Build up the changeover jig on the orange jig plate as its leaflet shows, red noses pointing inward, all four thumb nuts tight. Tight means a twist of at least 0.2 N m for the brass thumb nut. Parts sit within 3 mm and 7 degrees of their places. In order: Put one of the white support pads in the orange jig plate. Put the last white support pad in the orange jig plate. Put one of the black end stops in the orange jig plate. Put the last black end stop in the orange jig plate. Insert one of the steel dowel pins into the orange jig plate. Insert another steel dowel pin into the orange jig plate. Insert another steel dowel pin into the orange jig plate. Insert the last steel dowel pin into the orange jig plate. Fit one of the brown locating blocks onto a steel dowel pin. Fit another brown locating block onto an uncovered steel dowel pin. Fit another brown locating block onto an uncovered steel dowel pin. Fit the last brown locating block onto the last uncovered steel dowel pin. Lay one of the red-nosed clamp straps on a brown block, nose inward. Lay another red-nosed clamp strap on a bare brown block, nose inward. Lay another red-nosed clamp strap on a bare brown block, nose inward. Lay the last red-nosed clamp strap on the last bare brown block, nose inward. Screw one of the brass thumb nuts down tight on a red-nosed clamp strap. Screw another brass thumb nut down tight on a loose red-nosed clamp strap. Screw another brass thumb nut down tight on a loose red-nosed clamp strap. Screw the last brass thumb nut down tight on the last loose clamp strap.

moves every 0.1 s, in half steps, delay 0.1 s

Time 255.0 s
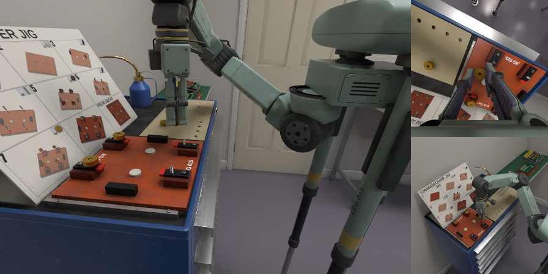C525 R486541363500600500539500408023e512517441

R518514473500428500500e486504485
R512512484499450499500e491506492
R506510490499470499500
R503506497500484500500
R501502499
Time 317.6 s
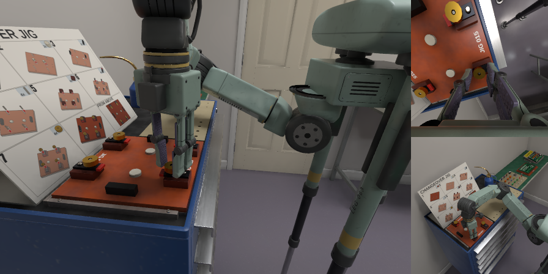C525 R488548329500600500590500457028e492524411

hold
hold
hold
hold
R500500500500508500500
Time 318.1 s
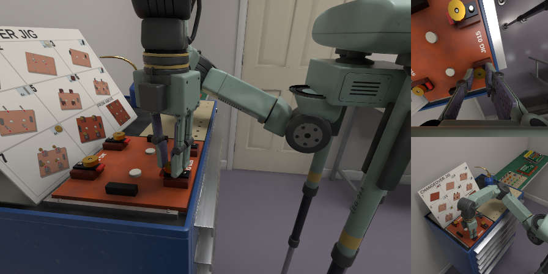C525 R488549329500600500591500458023e492524411

R500500500500550500500e515474510
R500500500500594500500
R500500500500618500500
R500500500500620500500e536442516
R500500500500620500500e526462510
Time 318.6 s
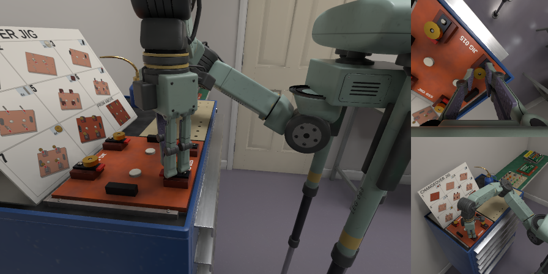C525 R488549329500600500544500410023e499514415

R500500500500624500500e507490501
R500500500500620500500e500498500
R500500500500620500500e500498500
R500500500500622500500e500500500
R500500500500624500500e497506497
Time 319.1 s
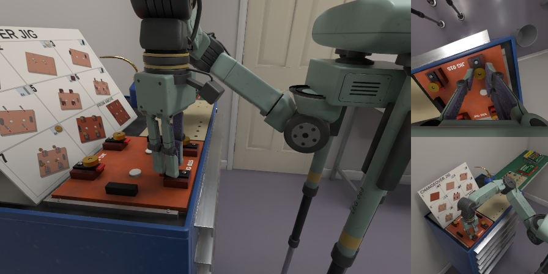C525 R488549329500600500448500415023e500512415

R500500500500624500500e501498499
R500500500500620500500e501496499
R500500500500622500500e499500499
R500500500500624500500e501498499
R500500500500620500500e501498499
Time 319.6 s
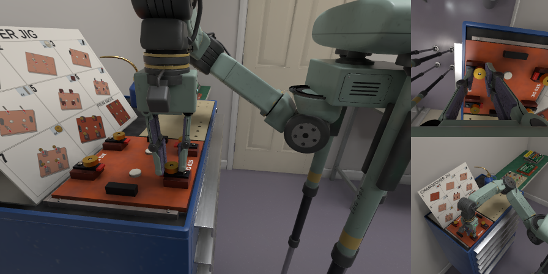C525 R488549329500600500403500522023e500512415

R500500500500622500500e499502499
R499500501500622500500e496504499
R499500501500622500500e501496501
R500500500500622500500e501498501
R500500500500622500500e500502500
